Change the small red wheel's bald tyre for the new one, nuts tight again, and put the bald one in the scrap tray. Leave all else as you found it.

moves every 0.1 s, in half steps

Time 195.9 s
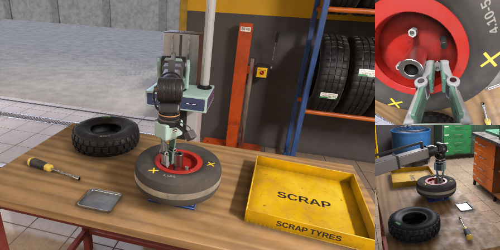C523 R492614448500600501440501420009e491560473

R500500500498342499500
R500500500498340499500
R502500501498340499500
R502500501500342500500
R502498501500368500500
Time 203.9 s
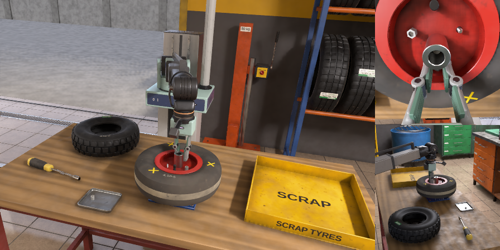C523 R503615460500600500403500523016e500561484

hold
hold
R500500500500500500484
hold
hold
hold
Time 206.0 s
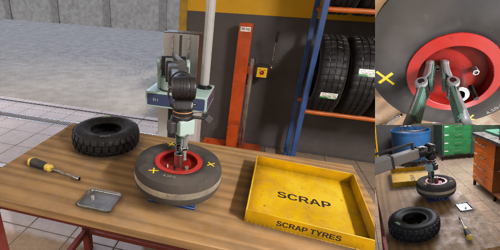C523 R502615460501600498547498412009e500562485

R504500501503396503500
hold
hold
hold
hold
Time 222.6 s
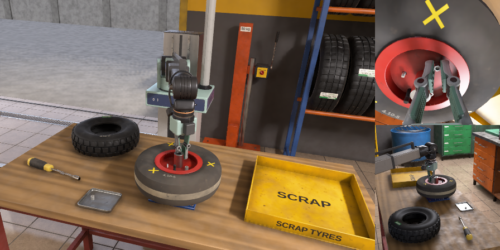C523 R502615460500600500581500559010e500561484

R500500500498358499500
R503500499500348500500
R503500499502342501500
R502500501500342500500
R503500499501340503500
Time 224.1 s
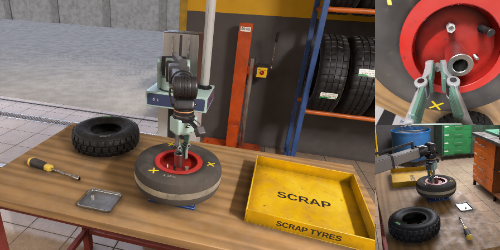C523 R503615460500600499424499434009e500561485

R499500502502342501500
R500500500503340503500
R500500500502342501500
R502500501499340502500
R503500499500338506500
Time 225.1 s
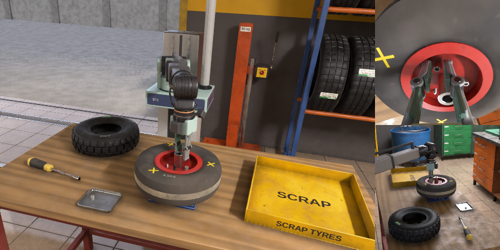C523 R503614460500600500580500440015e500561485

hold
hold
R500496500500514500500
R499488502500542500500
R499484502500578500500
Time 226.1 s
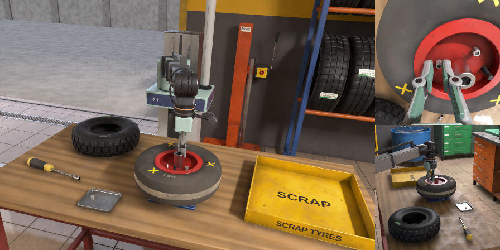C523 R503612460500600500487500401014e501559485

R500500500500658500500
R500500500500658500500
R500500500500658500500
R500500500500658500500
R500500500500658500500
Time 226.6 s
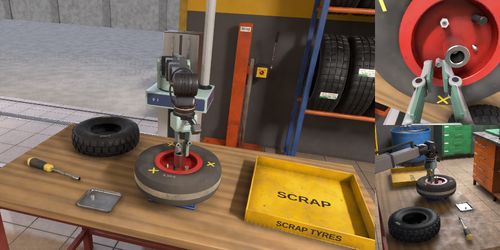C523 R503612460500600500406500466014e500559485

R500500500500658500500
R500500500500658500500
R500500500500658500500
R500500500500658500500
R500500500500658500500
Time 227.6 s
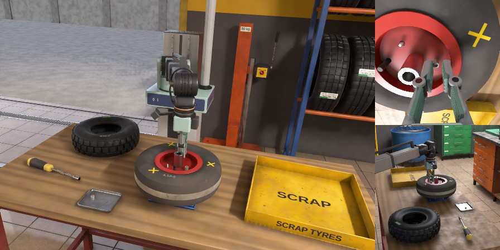C523 R503612460500600500516500599014e500559485

R499500497500658500500
R499504497500642500500
R499512497500614500500
R497516497500576500500
R499512497500542500500
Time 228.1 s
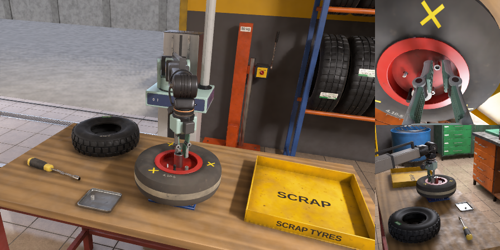C523 R502614460500600500589500545014e500560485

hold
hold
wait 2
R500500500500500500486
hold
hold
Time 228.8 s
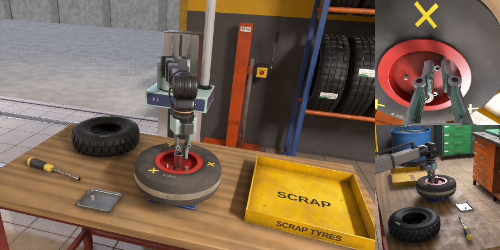C523 R502614460500600500591500541011e500561484

hold
hold
hold
R500500500500492500500
R500500500500452500500
R500500500500404500500
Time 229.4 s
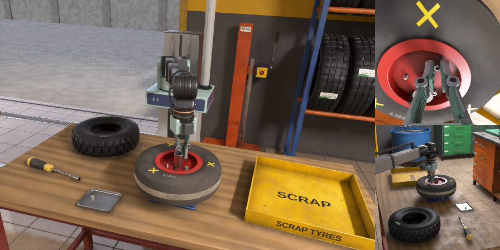C523 R503614460500600500589500546009e500561484

R500500500500368500500
R500500500500350500500
R500500500501344503500
R500500500500342500500
R502500501500342500500
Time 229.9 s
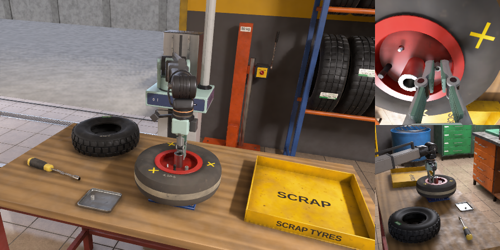C523 R502614460502600499512501599009e499561485

R503500499500338504500
R504500500502340505500
R504500501502342501500
R504500501503338503500
R503500503502342501500
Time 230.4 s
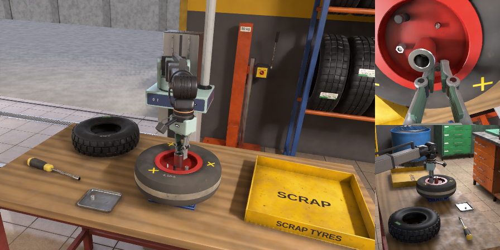C523 R502614459500600500423500564009e500560485

R503500503502342501500
R501500503502342501500
R501500503502342501500
R501500503500342500500
R501500503500342500500
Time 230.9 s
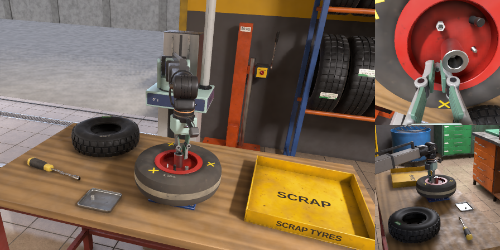C523 R503614459500600500408500461009e500560484

R499500502500344500500
R500500500503340503500
R500500500501342503500
R500500500500342500500
R503500499500340504500
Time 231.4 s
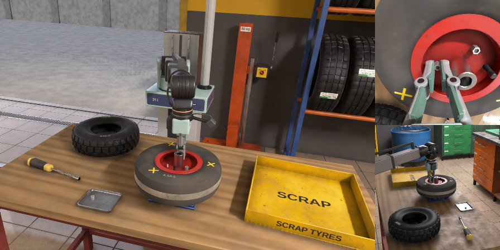C523 R502614460502600499490499401009e499560485

R503500499500338506500
R504500501502350501510
R504500501504386501505
hold
R500500500
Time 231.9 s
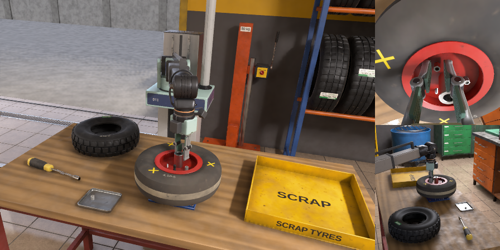C523 R503614460500600500579500439019e500560485

R498500499500492500500
hold
R500500500500504500500
R500492500500528500500
R501486503500558500500
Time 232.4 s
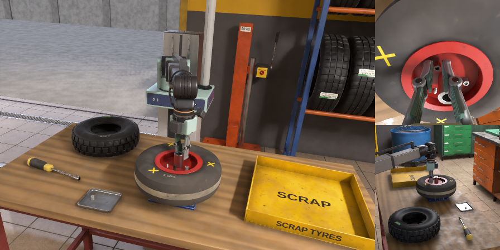C523 R503614460500600500579500439014e500560485

R501486503500596500500
R500490504500626500500
R501496503500644500500
R499498502500654500500
R500500500500656500500
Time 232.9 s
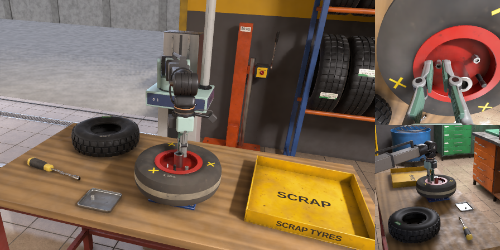C523 R503612460500600500509500400014e500559485

R500500500500658500500
R500500500500658500500
R500500500500658500500
R500500500500658500500
R500500500500658500500
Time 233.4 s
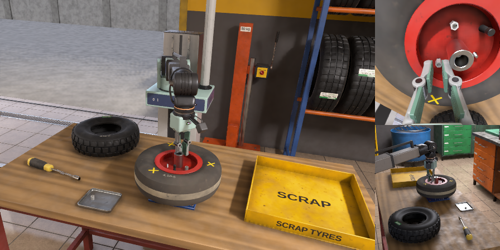C523 R503612460500600500416500446014e500559485

R500500500500658500500
R500500500500658500500
R500500500500658500500
R500500500500658500500
R500500500500658500500
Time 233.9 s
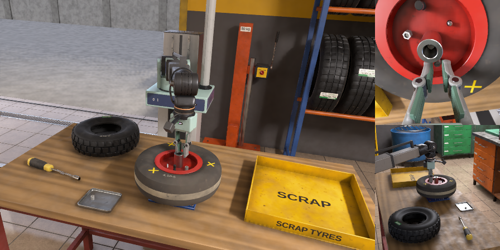C523 R503612460500600500414500551014e501559485

R500500500500658500500
R500500500501658498500
R500500500500658500500
R500500500500658500500
R500500500500658500500
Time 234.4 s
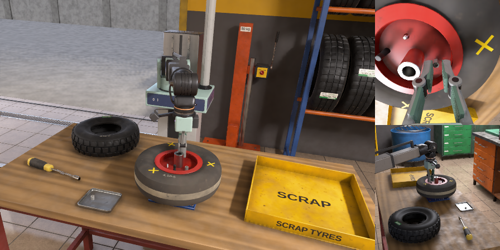C523 R503612460500600500495500600014e500559485

R501500498500658500500
R499502497500652500500
R500508496500628500500
R499514497500596500500
R499514497500558500500
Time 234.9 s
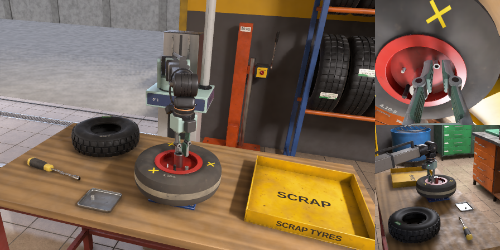C523 R503613460500600500585500552014e500559485

hold
R500504500
hold
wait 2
R500500500500500500486
hold
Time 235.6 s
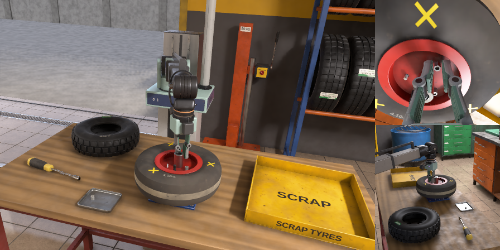C523 R503614460500600500591500541014e500560485

hold
hold
hold
hold
R500500500500474500500
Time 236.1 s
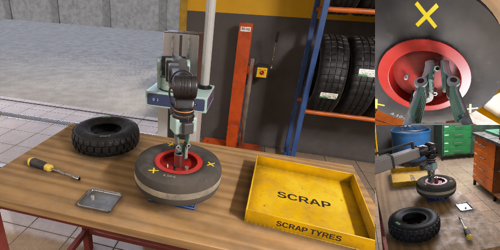C523 R502614460500600500591500541010e500560485

R500500500500428500500
R500500500500384500500
R500500500500358500500
R503500499500348500500
R503500499502344501500
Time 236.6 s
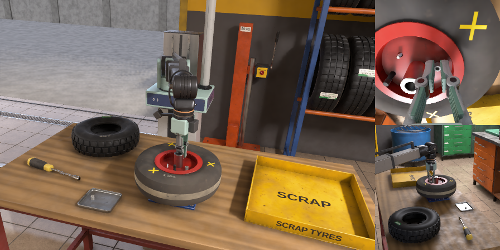C523 R502614460500600500542500591009e500560485

R502500501500342500500
R503500499501340503500
R503500499500338504500
R502500501502342501500
R504500501504340501500
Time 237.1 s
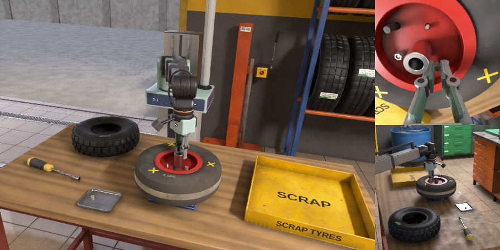C523 R502614460500600499440501580009e500560485

R504500501502340501500
R503500503502342501500
R501500503500342500500
R501500503500342500500
R501500503500342500500
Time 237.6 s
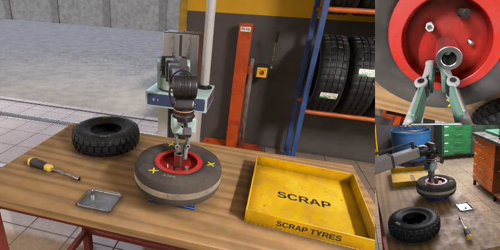C523 R503614459500600500404500471009e500560484

R501500503500342500500
R501500503500344500500
R499500502500342500500
R500500500502340505500
R500500500501342503500
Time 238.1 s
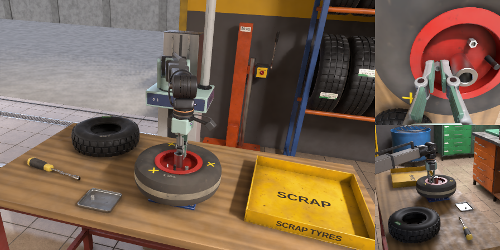C523 R502614460500600499470500405009e500560485

R502500501501342503500
R503500499500338504500
R502500501501340503500
R502500501502366501510
R502500501504412501505
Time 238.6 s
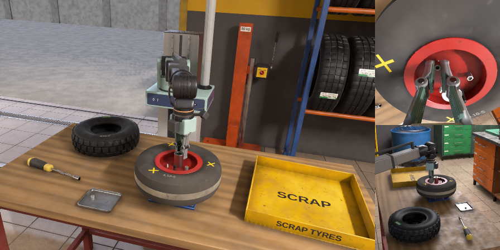C523 R502614460500600499574500433013e500560485

R504500501502458501500
R500500500
hold
hold
R500496500500514500500
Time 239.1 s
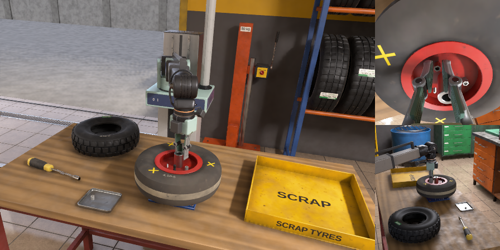C523 R503614460500600500581500441014e500560485

R499488502500540500500
R501484503500576500500
R501488503500612500500
R501494503500638500500
R501498503500652500500
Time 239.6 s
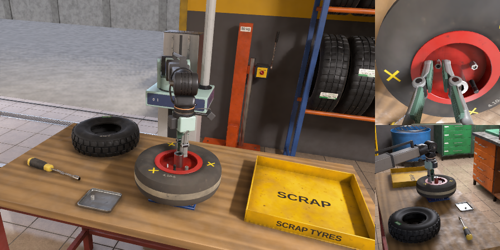C523 R503612460500600500530500405014e500559485

R499500502500656500500
R500500500500658500500
R500500500500658500500
R500500500500658500500
R500500500500658500500
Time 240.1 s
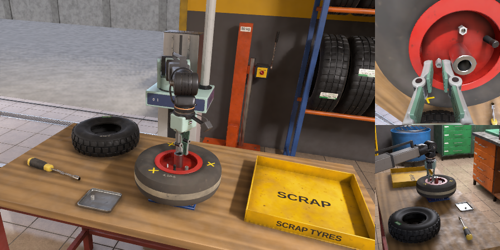C523 R503612460500600500429500429014e501558485

R500500500500658500500
R500500500500658500500
R500500500500658500500
R500500500500658500500
R500500500500658500500
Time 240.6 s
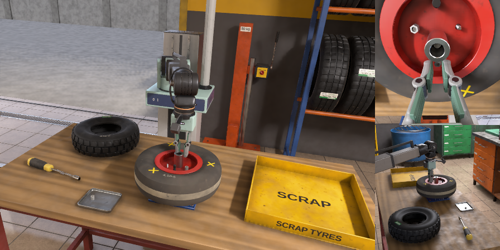C523 R503612460500600500402500520014e501558485

R500500500500658500500
R500500500500658500500
R500500500500658500500
R500500500500658500500
R500500500500656500500
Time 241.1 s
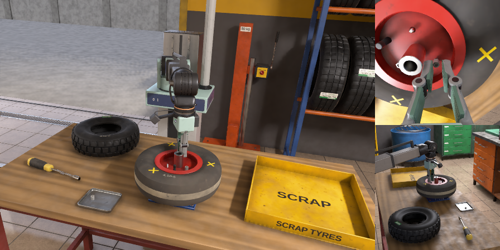C523 R503612460500600500473500596014e500558485

R500500500500656500500
R501500498500658500500
R499500497500658500500
R499504497500642500500
R499512497500614500500
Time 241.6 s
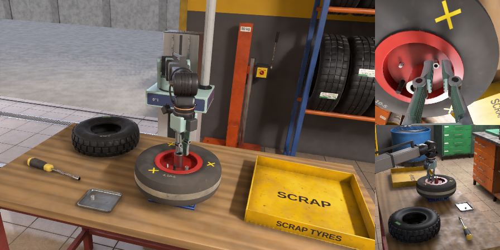C523 R503612460500600500578500563014e500559485

R497516497499578502500
hold
R500506500500518500500
hold
hold
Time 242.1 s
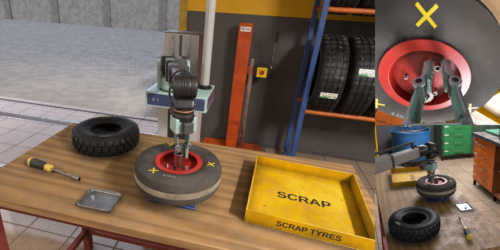C523 R502614460500600500591500541014e500560485

hold
R500500500500500500486
hold
hold
hold
R500500500500492500500
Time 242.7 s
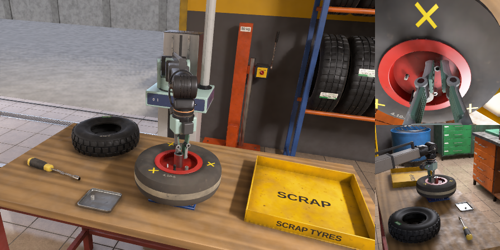C523 R502614460500600500591500541009e500560485

R500500500500454500500
R500500500500408500500
R500500500498374499500
R502500501498356499500
R503500499500350500500
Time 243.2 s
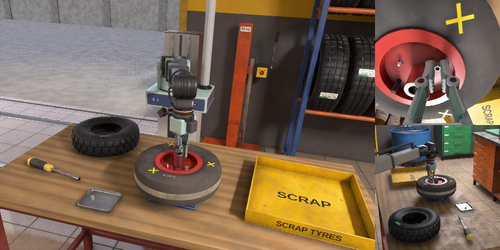C523 R502614460500600500554500584009e500560485

R502500501500350500500
R502500501500350500500
R502500501500346504500
R502500501502346505500
R502500501502348501500
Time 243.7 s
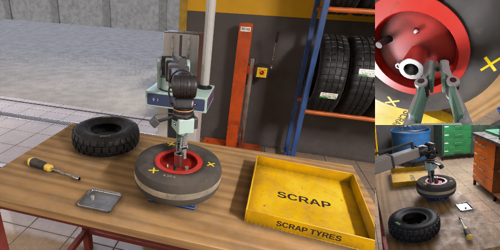C523 R502614460501600498455502589009e500560485

R502500501503346503500
R502500501502348501500
R502500501500348500500
R501500503500348500500
R501500503500348500500
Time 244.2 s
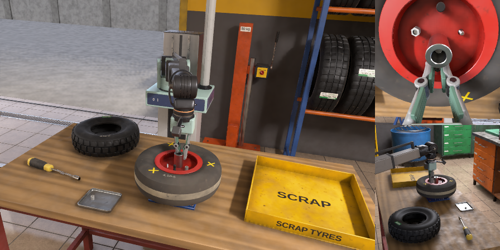C523 R502614459500600500401500515009e500560485

R501500503502350501500
R501500503500350500500
R501500503500350500500
R499500502500348500500
R500500500503346503500
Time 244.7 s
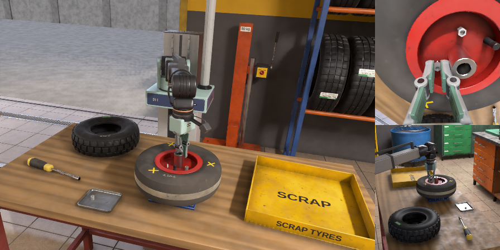C523 R502614460501600499446500416009e500560485

R500500500501348503500
R500500500499348502500
R503500499500346504500
R502498501500354504500
R502494501502396501500
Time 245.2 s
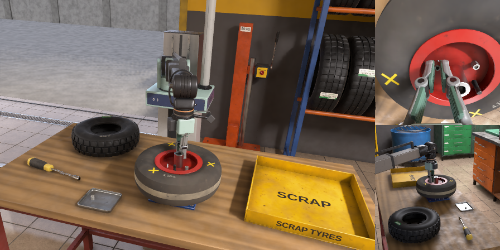C523 R502614460500600499545499411009e500560485

R502492501502438501500
R502490501
R502494501
hold
hold
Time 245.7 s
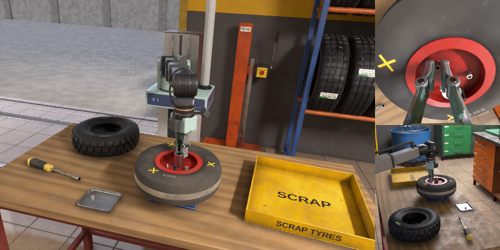C523 R503613460500600500567500426009e500559485

hold
R500472500
R498444499500502500500
R491426496500512500500
R479428492502522501500
R463448484502532501500
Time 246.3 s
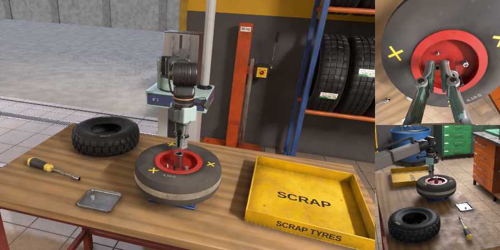C523 R501603459500600500564500423009e499551484

R447466477500536500500
R425484467500538500500
R406492460500538500500
R384498449500536500500
R366500442500536500500
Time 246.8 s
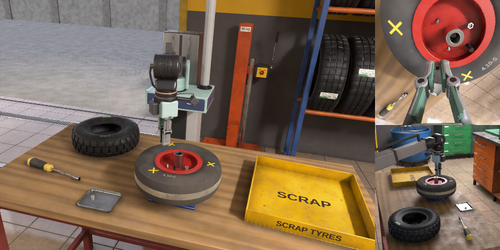C523 R486599453500600500542500409009e486547477

R352502435500536500500
R346504432499538502500
R346520432499538502500
R353540437499538502500
R374570448500536500500
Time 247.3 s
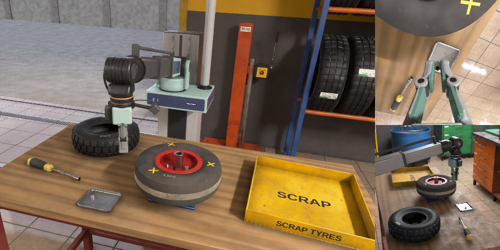C523 R456601440500600500517500401009e459549464

R401592458500536500500
R433608472500536500500
R461610483499536502500
R479602492499538502500
R493588497499536502500
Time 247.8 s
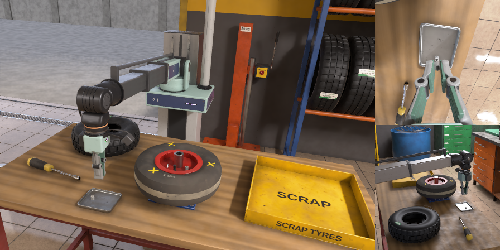C523 R442621434500600500491500400009e447566458

R498572499500528500500
R500556500500518500500
R500536500500510500500
R500518500
hold
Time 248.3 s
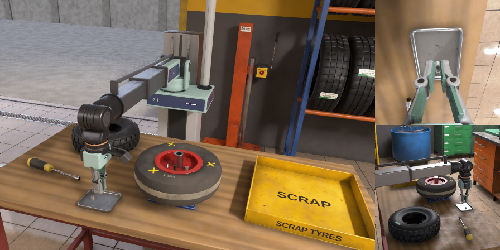C523 R442632434500600500478500402009e447576458

hold
hold
R500520500
R500538500
R500548500
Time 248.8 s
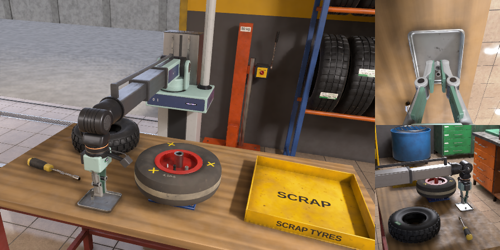C523 R442636434500600500478500403009e447578458

R500540500
R500524500
hold
hold
hold
hold
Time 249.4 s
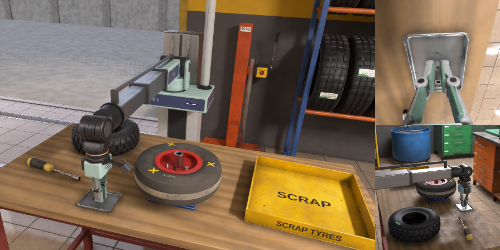C523 R442640434500600500478500403009e447583458

R500500500500500500510
R500500500500500500507
hold
hold
R500480500500508500500
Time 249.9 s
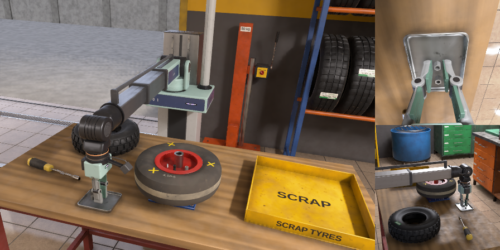C523 R442640434500600500478500403016e447583458

R500444500500522500500
R502402501500554500500
R504368501500594500500
R516352504500626500500
R534348507500644500500
